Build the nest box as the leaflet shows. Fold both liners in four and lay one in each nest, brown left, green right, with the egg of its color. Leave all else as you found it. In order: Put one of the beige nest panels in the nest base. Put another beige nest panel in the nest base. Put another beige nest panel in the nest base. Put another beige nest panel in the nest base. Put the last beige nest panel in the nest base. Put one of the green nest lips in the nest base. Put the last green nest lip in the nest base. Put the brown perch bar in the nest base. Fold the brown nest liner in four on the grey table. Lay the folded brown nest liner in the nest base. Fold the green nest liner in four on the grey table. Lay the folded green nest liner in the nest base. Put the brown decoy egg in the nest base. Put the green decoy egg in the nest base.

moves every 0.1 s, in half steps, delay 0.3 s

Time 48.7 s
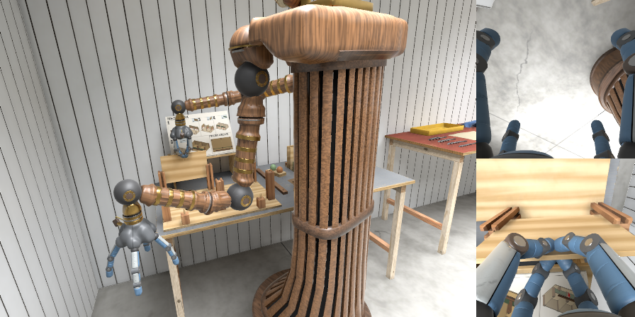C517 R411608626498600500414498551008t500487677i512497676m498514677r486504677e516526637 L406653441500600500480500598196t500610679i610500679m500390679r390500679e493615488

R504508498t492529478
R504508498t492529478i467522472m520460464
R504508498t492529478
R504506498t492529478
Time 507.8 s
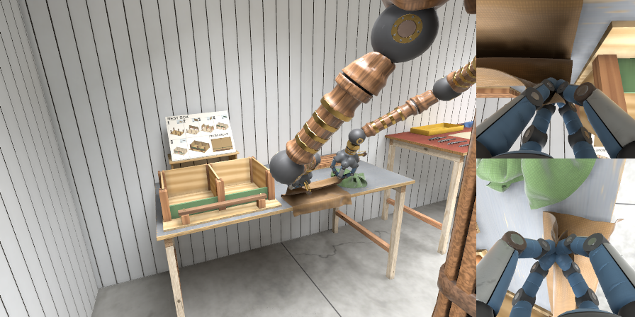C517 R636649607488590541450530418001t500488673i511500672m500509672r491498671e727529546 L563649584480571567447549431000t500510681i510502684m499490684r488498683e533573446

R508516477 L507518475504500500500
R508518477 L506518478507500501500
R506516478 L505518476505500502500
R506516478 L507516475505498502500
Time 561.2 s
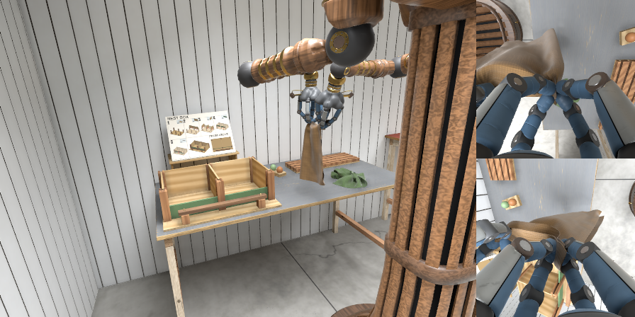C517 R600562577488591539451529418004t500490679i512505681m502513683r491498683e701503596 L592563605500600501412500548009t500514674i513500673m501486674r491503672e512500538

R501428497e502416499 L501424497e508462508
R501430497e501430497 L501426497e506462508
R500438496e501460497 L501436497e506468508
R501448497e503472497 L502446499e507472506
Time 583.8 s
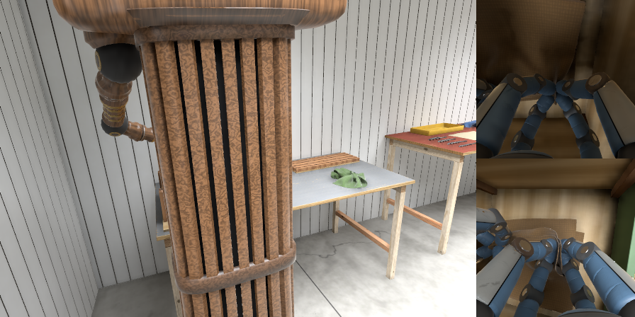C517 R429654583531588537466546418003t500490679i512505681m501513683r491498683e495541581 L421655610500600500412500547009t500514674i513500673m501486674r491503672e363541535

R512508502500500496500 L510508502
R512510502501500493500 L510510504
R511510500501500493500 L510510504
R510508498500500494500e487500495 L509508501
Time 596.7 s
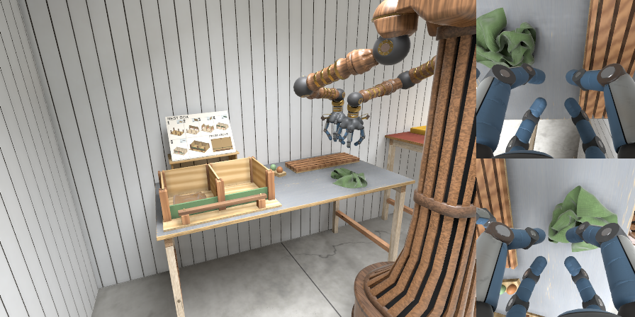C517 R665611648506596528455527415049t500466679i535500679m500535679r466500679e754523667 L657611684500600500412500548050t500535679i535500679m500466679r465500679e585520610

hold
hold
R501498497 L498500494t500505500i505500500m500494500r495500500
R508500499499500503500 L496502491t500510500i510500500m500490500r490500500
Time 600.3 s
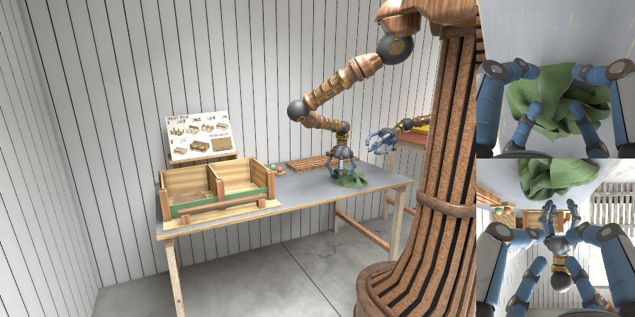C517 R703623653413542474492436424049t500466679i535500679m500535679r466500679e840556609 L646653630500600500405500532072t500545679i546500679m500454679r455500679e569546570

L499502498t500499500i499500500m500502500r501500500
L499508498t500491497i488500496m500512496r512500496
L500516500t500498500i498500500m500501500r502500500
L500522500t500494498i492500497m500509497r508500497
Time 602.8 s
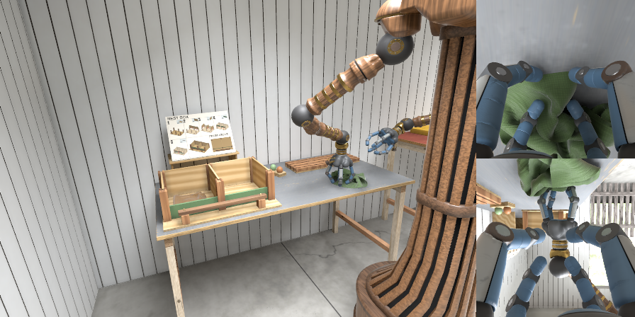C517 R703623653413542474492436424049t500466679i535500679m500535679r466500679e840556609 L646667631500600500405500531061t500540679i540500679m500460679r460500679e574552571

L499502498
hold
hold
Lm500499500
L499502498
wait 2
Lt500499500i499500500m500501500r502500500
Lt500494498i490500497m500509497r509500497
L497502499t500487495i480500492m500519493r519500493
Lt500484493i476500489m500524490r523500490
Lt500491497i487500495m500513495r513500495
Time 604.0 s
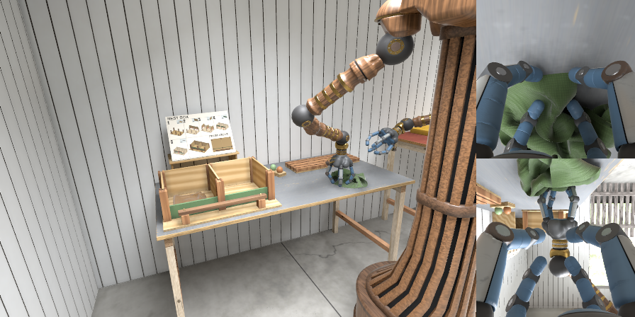C517 R703623653413542474492436424049t500466679i535500679m500535679r466500679e840556609 L646668631500600500405500531060t500539679i539500679m500460679r461500679e574552571

L501500497t500499501i500500501m500501501r501500501
Lt500504503i507500505m500493504r493500504
L499502498t500504503i508500505m500492505r492500505
Lt500503503i506500504m500494504r494500504
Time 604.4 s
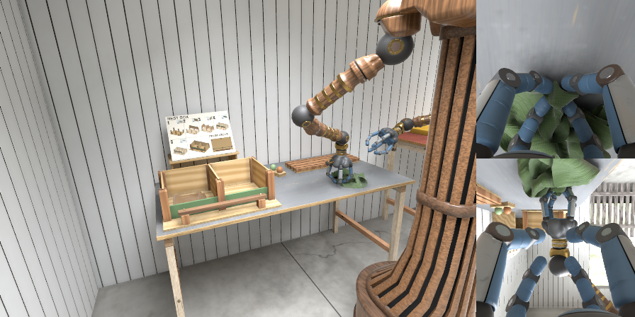C517 R703623653413542474492436424049t500466679i535500679m500535679r466500679e840556609 L646668632500600500405500531024t500524673i517500670m500481670r481500670e574552571

Lt500503502i505500503m500495503r495500503
L501502497
Lt500502501m500497502
Li503500502m500497502r498500501
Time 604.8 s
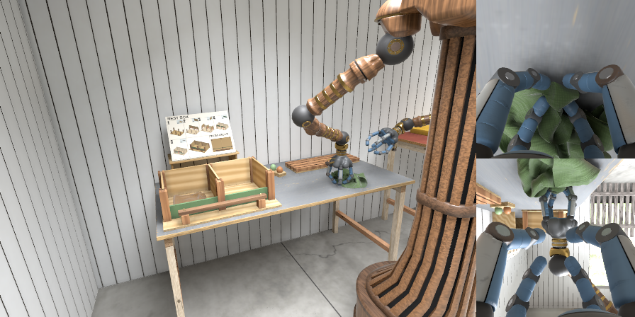C517 R703623653413542474492436424049t500466679i535500679m500535679r466500679e840556609 L646669632500600500405500531035t500528676i525500675m500474675r473500676e574553571

Lm500496502
Lt500502501i503500502r498500501
L499504498t500503501i505500502m500495502r497500501
Lt500506501i508500502m500492502r494500501
Lt500507501i510500502m500491502r493500501
Lt500506501i510500502m500491502r493500501
L498504496t500505501i509499502m500492502r494500501
Lt500501501i505499502m500496502r498500501
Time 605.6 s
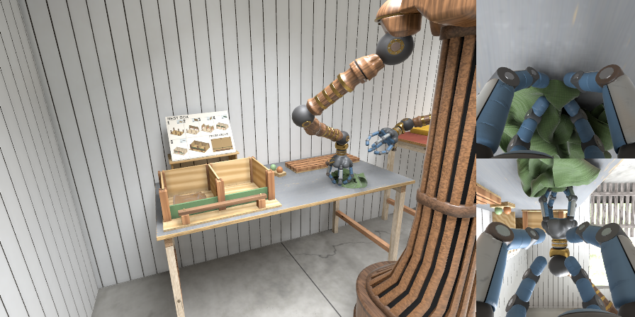C517 R703623653413542474492436424049t500466679i535500679m500535679r466500679e840556609 L646668632500600500405500531040t500531677i528500677m500471677r470500678e574552571

L498504496t500494498i492500497m500508497r510500496
Lt500484493i477500490m500522490r524500489
L499502498t500477488i466500481m500533481r534500481
L499500498t500487494i480500490m500520490r519500490
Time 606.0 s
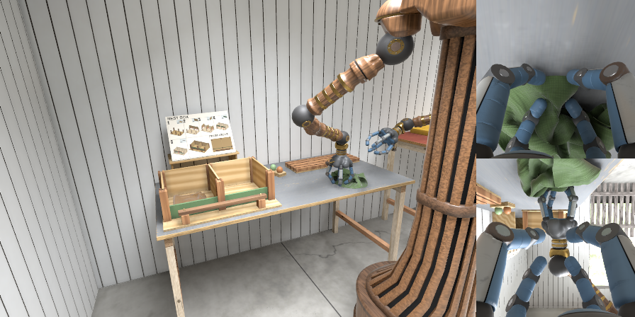C517 R703623653413542474492436424049t500466679i535500679m500535679r466500679e840556609 L646668632500600500405500531051t500536678i534500677m500466677r464500678e574552571

L499500498t500500502i499500502m500501502r501500502
L499502498t500508506i508499507m500492507r492498507
Lt500508505i509499506m501491506r491498506
Lt500506504i508499505m500492505r493499505
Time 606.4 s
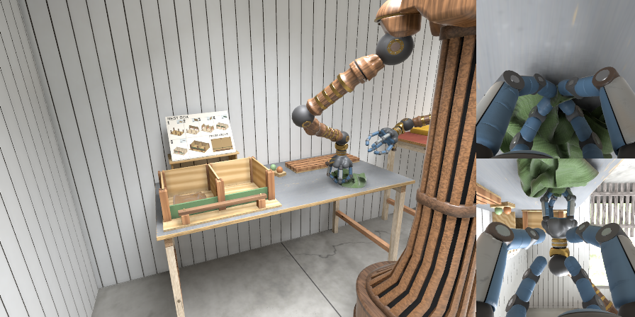C517 R703623653413542474492436424049t500466679i535500679m500535679r466500679e840556609 L646669632500600500405500531011t500517670i512501667m500487668r487502668e574553571

L499502498i506500503m500494503r495500503
Lt500504503i505500503m500494503r496500502
Lm500495503r496500502
Lt500505503m500495503
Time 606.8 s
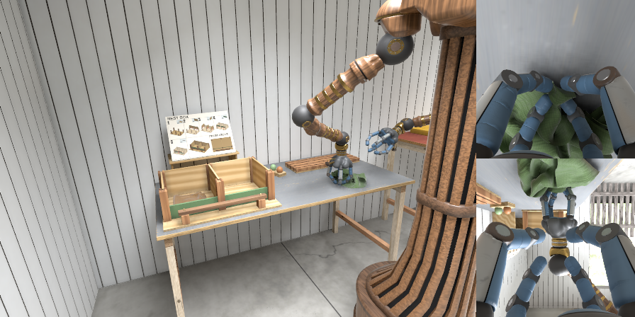C517 R703623653413542474492436424049t500466679i535500679m500535679r466500679e840556609 L646669632500600500405500531025t500524675i520500674m500480674r478500675e575553571

Lt500505503i506500503m500494503r496500502
Lt500507503i508500503m500492503r493500502
L497504497t500508502i510500502m500490503r492500502
Lt500509502i510500502m500490503r492500502
Lt500508502i509500502m500491503r493500502
L499504498t500503501i504500501m500495502r497500501
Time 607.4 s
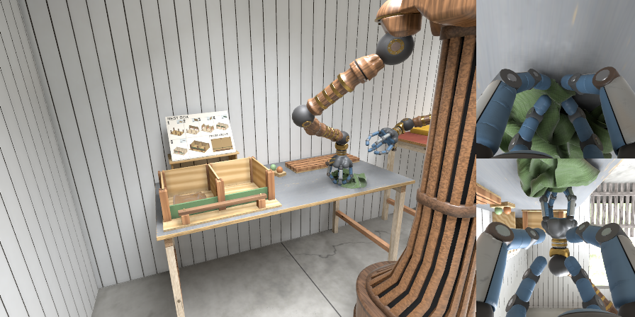C517 R703623653413542474492436424049t500466679i535500679m500535679r466500679e840556609 L646669632500600500405500531030t500525677i524500677m500476676r474500677e575553571

Lt500495499i492500498m500506498r508500497
L499504498t500486494i481500491m500517492r519500491
Lt500480490i471500485m500528485r529500484
Lt500483491i476500486m500524486r524500486
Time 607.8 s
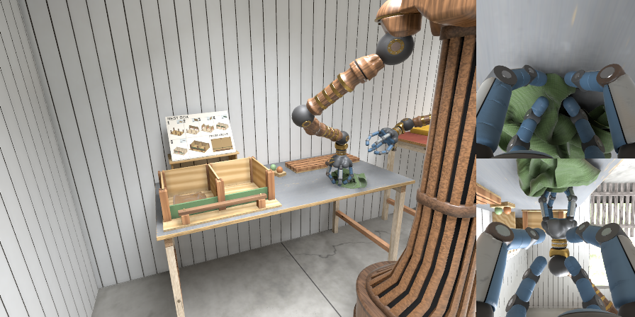C517 R703623653413542474492436424049t500466679i535500679m500535679r466500679e840556609 L646668632500600500405500531042t500532678i532500678m500471677r469500678e574552571

L499500498t500492497i488500494m500512494r512500494
Lt500497499i493499498m500507497r507499497
L499502498t500500501i497499500m500503500r503499500
Lt500502502i501499502m500499502r500499502
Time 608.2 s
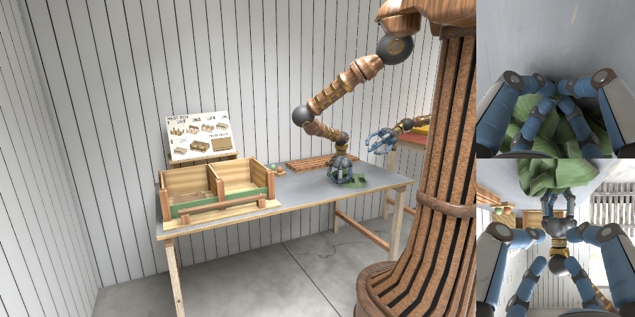C517 R703623653413542474492436424049t500466679i535500679m500535679r466500679e840556609 L646669632500600500405500531011t500517672i514501670m500487670r486501670e574553571

Lt500504503i504499504m500496503r497499503
L498502496t500504503i505499504m500495503r496500503
Lt500504503i506500504m500495504r495500503
L499504498t500504503m500495503r495500502
Lt500504503i505500503m500495503r496500502
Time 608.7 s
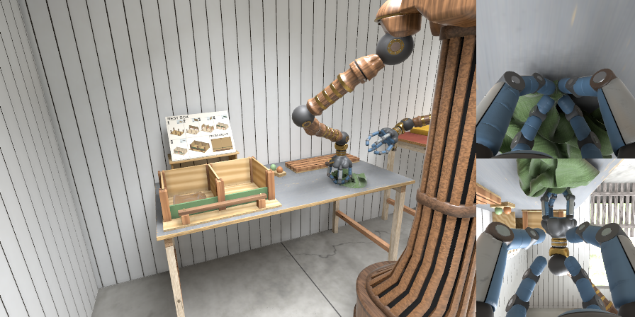C517 R703623653413542474492436424049t500466679i535500679m500535679r466500679e840556609 L646669632500600500405500531015t500519674i515500673m500485673r484500673e575553571

L499504498t500504503i505500503
Lt500505503i506500503m500494503r497500502
Lt500507503i508500503m500492503r495500502
L497504497i509500503m500491503r493500502
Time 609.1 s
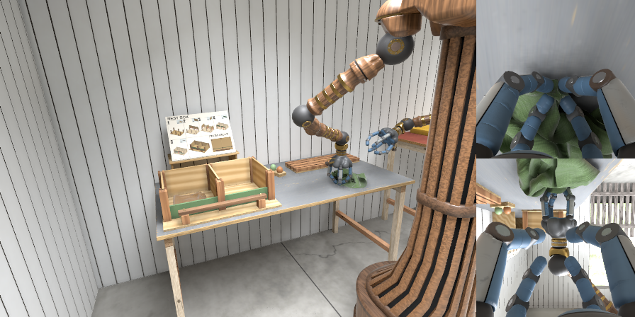C517 R703623653413542474492436424049t500466679i535500679m500535679r466500679e840556609 L646669632500600500405500531018t500520676i518500675m500482675r479500676e575553571

Lt500507502m500491503r493500502
Lt500507502i508500503m500492503r494500502
Lt500507502i508500503m500492503r495500502
Lt500506503i508500504m500492504
Li508500504
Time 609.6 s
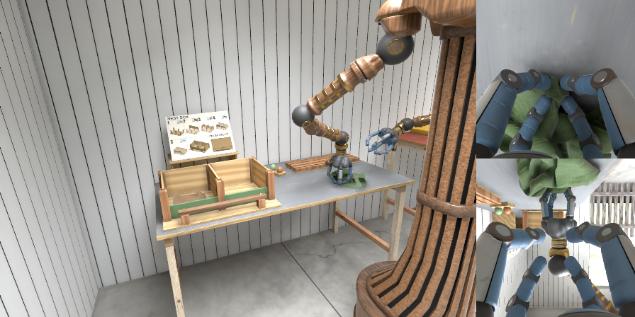C517 R703623653413542474492436424049t500466679i535500679m500535679r466500679e840556609 L646669632500600500405500531028t500524677i523500677m500477677r475500677e574552571

Lt500499500i499500500m500501500r503500499
Lt500494497i492500496m500508496r510500495
Lt500490495i486500493m500514493r516500492
L501504497t500486493i480500490m500520490r520500489
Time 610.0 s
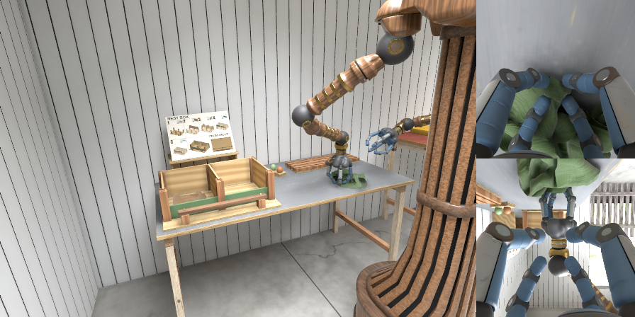C517 R703623653413542474492436424049t500466679i535500679m500535679r466500679e840556609 L646668632500600500405500531035t500528679i526500678m500474678r472500679e574552571

Lt500483490i477500485m500523485r523500485
R501498497 L499500498t500482489i474500482m500526482r526499482
L499502498t500485491i477499484m501524484r524499484
Li478500486m501523485r523499486
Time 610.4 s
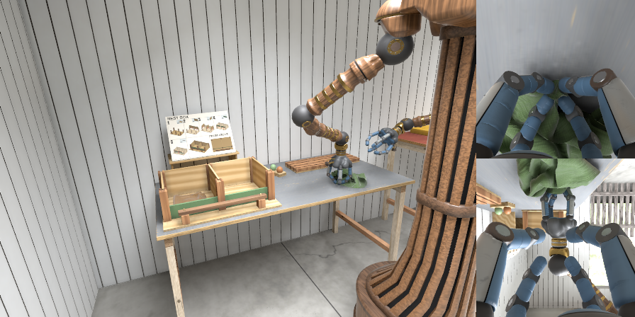C517 R703623653413542474492436424049t500466679i535500679m500535679r466500679e840556609 L646669632500600500405500531013t500517673i514500672m500485672r485501672e574553571

L499504498t500487493i480500487m500521486r521499487
Lt500489494i482500489m500519488r519499488
Lt500491495i484500491m500516490r516499490
Lt500493497i488500494m500513493r513499493
L498502496t500491495i485500492m500515491r515499491
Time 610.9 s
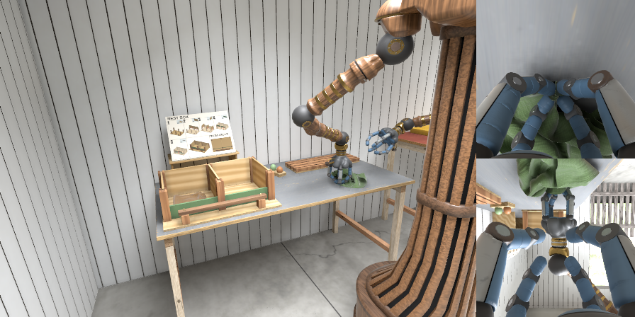C517 R703623653413542474492436424049t500466679i535500679m500535679r466500679e840556609 L646669632500600500405500531010t500516674i513500672m500486673r486501673e575553571

Lt500487492i479500487m500521486r521499486
L499504498t500483489i475500483m500526482r526499482
Lt500480487i472500479m501529478r529499478
Lt500480486i471500478m500530477r530499477
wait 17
L499500498
hold
L499498498
L499492498
L499488498
L498484496i471500478
L498482496
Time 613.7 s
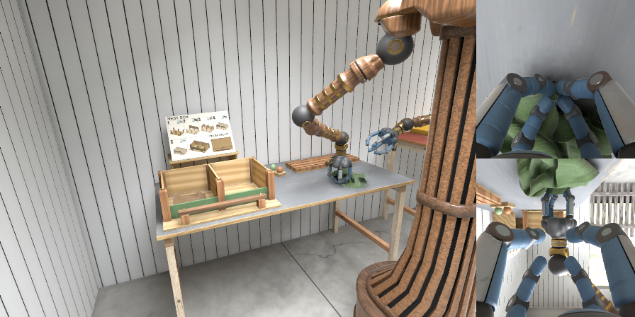C517 R703623653413542474492436424049t500466679i535500679m500535679r466500679e840556609 L646669632500600500405500531009t500515674i513500672m500486673r487500673e574553571

L499482498
L499482498
L497480499
L497476499
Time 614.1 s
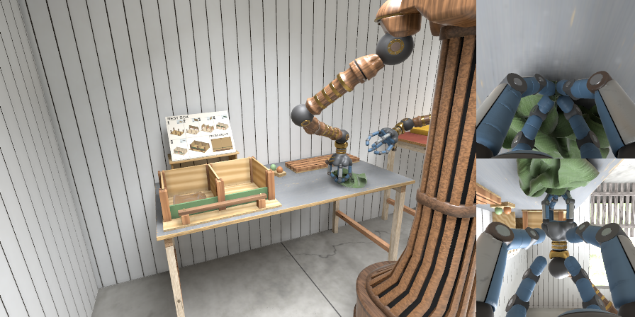C517 R703623653413542474492436424049t500466679i535500679m500535679r466500679e840556609 L645666632500600500405500531009t500514674i512500672m499486673r487501673e573551571

L499472498
L498468496
L497466497
L497464497
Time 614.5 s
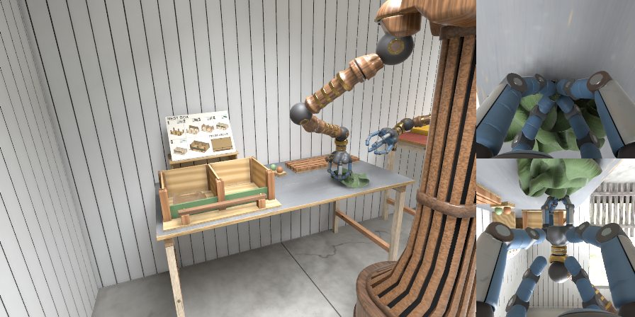C517 R703623653413542474492436424049t500466679i535500679m500535679r466500679e840556609 L645661632500600500405500531009t500514674i512500672m499486673r487501673e572549571

L499464498
L499468498
L497474497
L499484498
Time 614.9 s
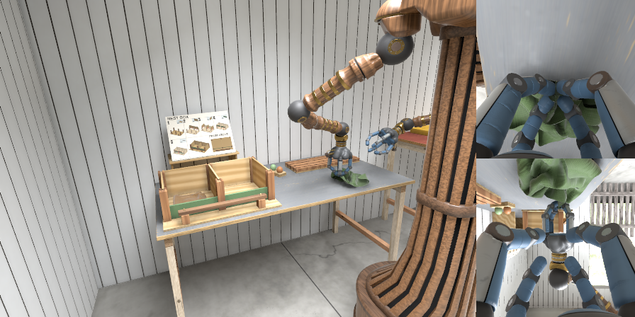C517 R703623653413542474492436424049t500466679i535500679m500535679r466500679e840556609 L645653632500600500405500531009t500514674i512500672m499486673r487501673e568545571

L499492498
hold
hold
hold
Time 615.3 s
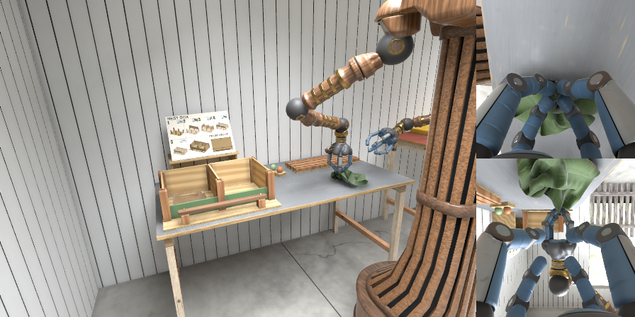C517 R703623653413542474492436424049t500466679i535500679m500535679r466500679e840556609 L645649632500600500405500531009t500514674i512500672m499486673r487501673e567544571

hold
L501496497
L499490498500498500500
L497476499500494500500
L497462499500490500500
L495448498500488500500
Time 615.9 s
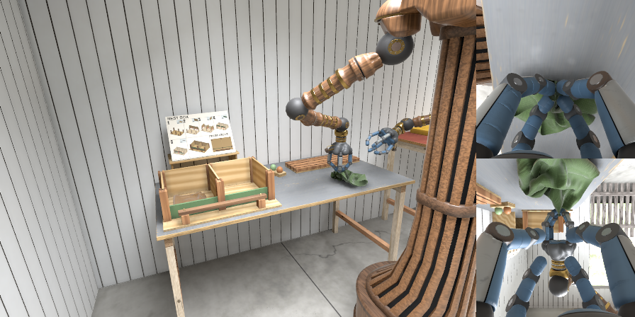C517 R703623653413542474492436424049t500466679i535500679m500535679r466500679e840556609 L645648632500600500405500531009t500514674i512500672m499486673r487501673e567543571

L493440499500486500500
L493436499500484500500
L495436498498484501500
L496434500500484500500
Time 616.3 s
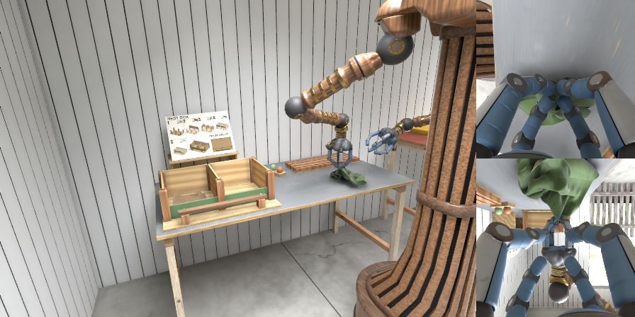C517 R703623653413542474492436424049t500466679i535500679m500535679r466500679e840556609 L644641632500600500403500525009t500514674i512500672m499486673r487501673e565541570

L496434500500484500500
L491436499500482500500
L490436498498478501500
L488436498498476501500
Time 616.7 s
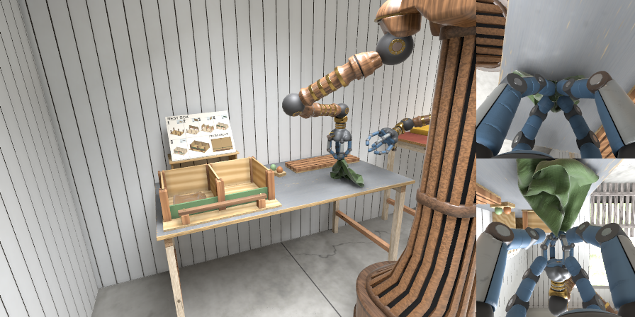C517 R703623653413542474492436424049t500466679i535500679m500535679r466500679e840556609 L643626632500600500401500513009t500514674i512500672m499486673r487501673e562537568

L487436499500476500500e488480498
L484436498500474500500
L484436498500472500500
L486438497500472500500
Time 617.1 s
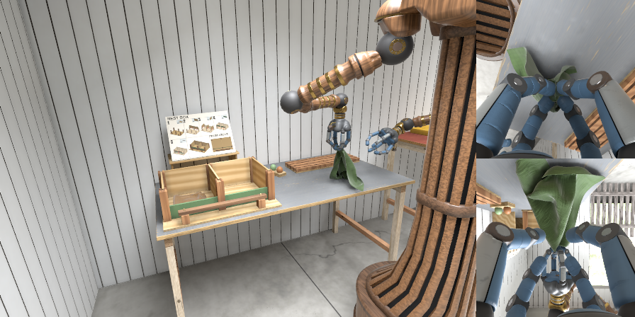C517 R703623653413542474492436424049t500466679i535500679m500535679r466500679e840556609 L641612632500600500400500496009t500514674i512500672m499486673r487501673e560534567

L486438497500474500500
L487438499498474501500
L487438499497474499500e492478506
L488440498500474500500e484456509
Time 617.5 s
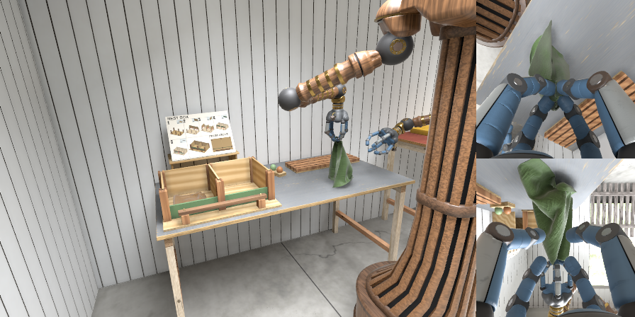C517 R703623653413542474492436424049t500466679i535500679m500535679r466500679e840556609 L637598632500600501403500476009t500514674i512500672m499486673r487501673e557531565

L490442498500474500500e485442515
L492446497500476500500e488452512
L494450496500478500500e493468509
L497452497500480500500e491458510
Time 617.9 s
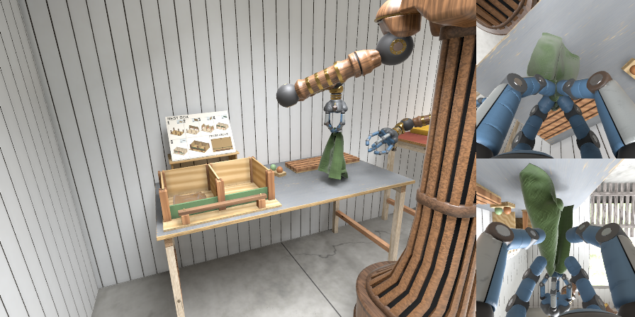C517 R703623653413542474492436424049t500466679i535500679m500535679r466500679e840556609 L635585632500600500410500457009t500514673i512500672m499486673r487501673e555525566

L497452497500480500500e488440512
L497452497500478500500e491450510
L496452495499478498500e495470504
L496452495499478498500e498474505
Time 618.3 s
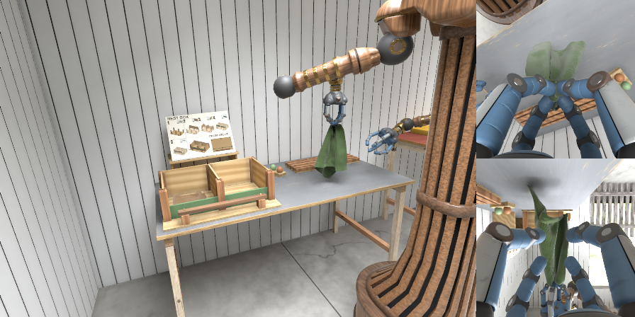C517 R703623653413542474492436424049t500466679i535500679m500535679r466500679e840556609 L633573632500600500419500442009t500514673i512500672m499486673r487501673e552515568

L496454495500480500500e494452507
L497460497500482500500e494440507
L497466497500486500500e494454502
L498478496500492500500e499480503
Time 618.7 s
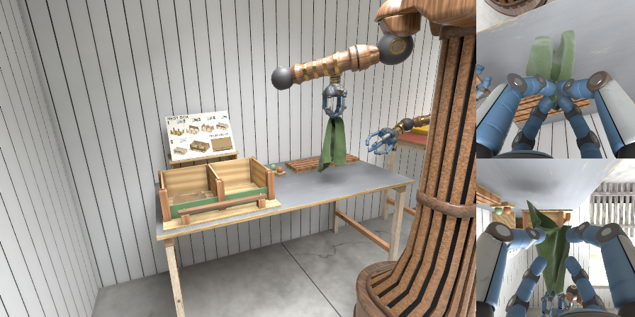C517 R703623653413542474492436424049t500466679i535500679m500535679r466500679e840556609 L632563632500600500430500429009t500514673i512500672m499486673r487501673e550506569

L499490498499496498500e501496502
L499496498
hold
hold
